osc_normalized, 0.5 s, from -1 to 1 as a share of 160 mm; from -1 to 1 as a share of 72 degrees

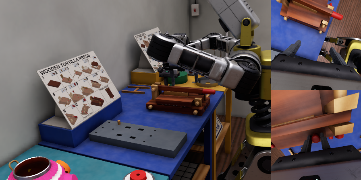R 453 -318 92, 0 0 -100, 99 -12 0, 29. L 310 -57 234, 0 -34 -94, -100 0 0, 100. Base. Camera 41 1215 643, 36 -87 -33, -93 -35 -9

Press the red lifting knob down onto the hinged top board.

[-0.016, -0.022, -0.002, 0.000, 0.000, 0.000, 0.71, 0.000, 0.000, 0.000, 0.000, 0.000, 0.000, -0.81, 0.000, 0.000, 0.000]
